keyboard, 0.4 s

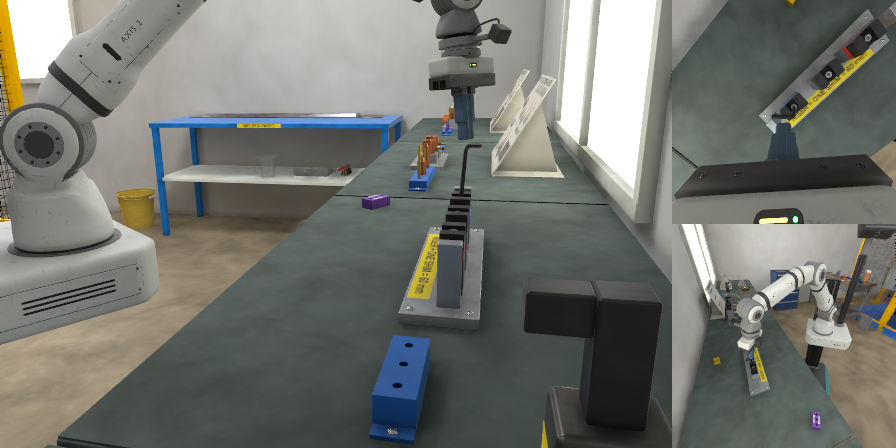R 214 120 977, 7 99 -11, -80 -1 -59, 0. Base. Camera 323, -1 27 96, 100 2 0

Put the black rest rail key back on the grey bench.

> a11 f12 w1 k15 e3 l10 z26
